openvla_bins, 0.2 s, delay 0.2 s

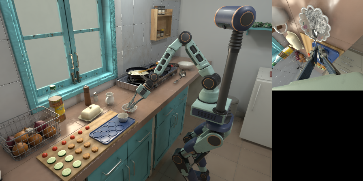R -47 121 1320, -65 76 9, 76 65 3, 6. Base. Camera 750, 0 -91 -42

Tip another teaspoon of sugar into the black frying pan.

137 129 130 131 126 128 0 128 128 128
